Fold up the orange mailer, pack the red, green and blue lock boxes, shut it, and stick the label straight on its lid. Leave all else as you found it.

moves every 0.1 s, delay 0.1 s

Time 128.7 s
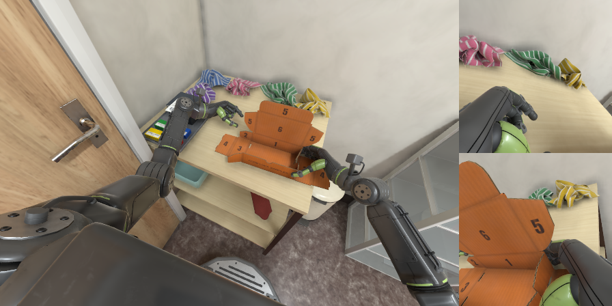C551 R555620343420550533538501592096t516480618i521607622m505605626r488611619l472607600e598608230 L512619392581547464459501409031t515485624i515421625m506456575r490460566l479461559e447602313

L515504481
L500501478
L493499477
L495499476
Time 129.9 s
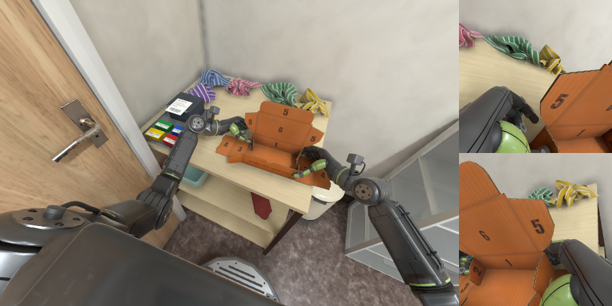C551 R556620344420550533538501592096t515480618i521607622m504605626r488611619l472607600e599607230 L522621371581547465460500408013t514473623i516433624m506456572r490460564l479461558e443615298

L508498496t502485497i501513497m500500497r500500497l501499497
L509498497t500508502i498492502m500500503r500500503l500500502e500499501
L508499498t501504502i499496502m500500503r500500503
Rm501490501 L506500498t501502501i500498501m500499500r500499500l500500501
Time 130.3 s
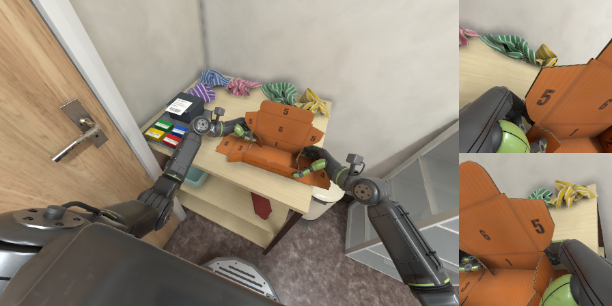C551 R556620344420550533539501592096t516480618i521607622m504605626r488611619l472607600e598608230 L525620370581547465460500408010t515471624i516435624m506457573r490460565l479461558e444615298

L504500499t501494499i500506499m500500497l500500498
L503499499t501494499i500506499m500500497r500500497
Rm501488501 Lt500503501i499497501m500501500r499500500l501500500
Lt500505502m500500502r500501503l500500502
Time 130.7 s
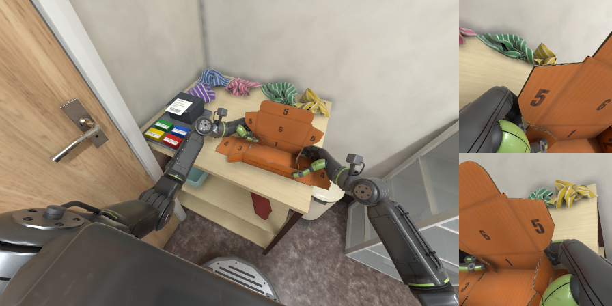C551 R556620344420550533539501592096t516480618i521607622m505605626r488611619l472607600e598607230 L527621369581547465460500408004t515467623i516440624m506457570r490460562l479461557e445615298

R499499499500500500500 Lt500506501r500500504
Lt500503501m500500502r500500502l500500502
Rm500489501 Lm500500502r500500501
Lm500500502
